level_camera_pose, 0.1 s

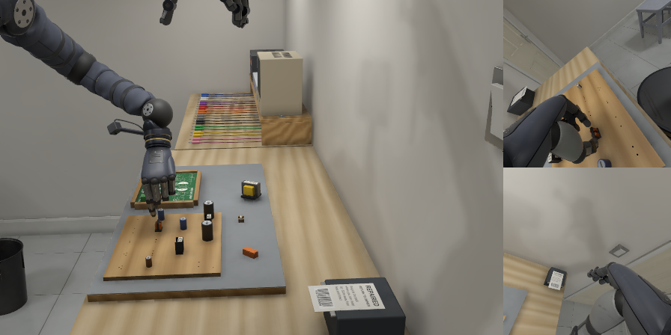R -72 57 814, 0 100 0, 96 0 -27, 96, tips 15 -12 123, 21 106 124, 4 106 125, -13 107 122, -28 104 102. L -236 504 1146, 0 100 2, -9 -2 100, 12, tips 15 -28 124, 15 -66 126, 6 -44 73, -10 -40 65, -22 -40 59. Camera 585, -1 34 94, 100 2 0
R482514454500600500596500473096t500500500i500500500m500500500r500500500l500500500 L441626536500600502491498600012t500500500i500500500m500500500r500500500l500500500

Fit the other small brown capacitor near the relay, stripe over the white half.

R482514453 L442626522500600501518499598012l501500501
